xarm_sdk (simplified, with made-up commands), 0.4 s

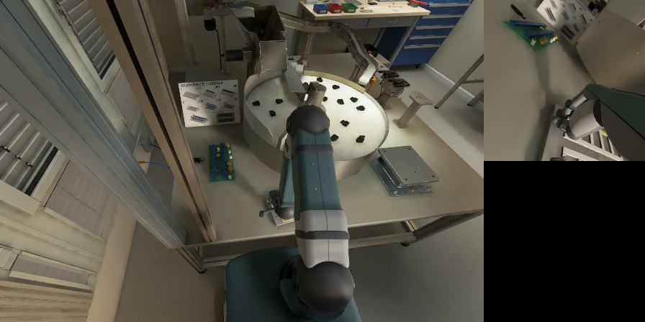R 422 -17 34, 0 0 -100, 100 -8 0, 0, tips 16 44 121, 26 46 124, 5 41 122. Base. Camera 15 164 919, 62 -5 -79, -8 -100 0
arm.set_servo_cartesian([422.2, -17.1, 34.3, 180.0, 0.1, 85.3])
arm.set_gripper_position(0)
arm.move_thumb(16.0, 44.4, 121.4)
arm.move_index(25.6, 46.0, 124.2)
arm.move_middle(4.9, 41.3, 121.7)
base.move(0.0, 0.0, 0.0)

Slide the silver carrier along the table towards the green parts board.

arm.set_servo_cartesian([426.8, 34.6, 33.7, 180.0, 0.1, 92.8])
arm.set_gripper_position(3)
arm.move_thumb(18.3, 59.7, 113.8)
arm.move_index(18.9, 34.9, 118.6)
arm.move_middle(5.0, 35.6, 118.3)
